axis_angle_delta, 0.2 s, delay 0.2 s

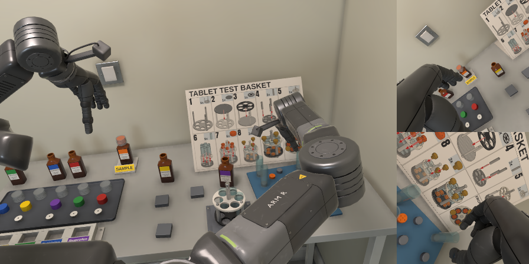R 647 -509 142, 7 -36 -93, 98 20 0, 20, tips 15 22 125, 15 71 126, 6 44 74, -10 40 66, -21 39 59. L 438 -12 406, 0 0 -100, -100 0 0, 96, tips 15 12 123, 21 -106 124, 4 -106 125, -13 -107 122, -28 -104 102. Base. Camera -198 -300 721, 85 8 -51, 2 -99 -11

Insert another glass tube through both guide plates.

right position: 3.6 -3.8 -2.7; rotation: -0.59 -0.19 0.78 7.6; gripper: 2.0; thumb: 0.0 0.1 0.0; index: 0.0 0.0 0.0; middle: 0.0 0.0 0.0; ring: 0.0 0.0 0.0; little: 0.0 0.0 0.0
left position: 0.0 0.0 0.0
base: 0.0 0.0 0.0
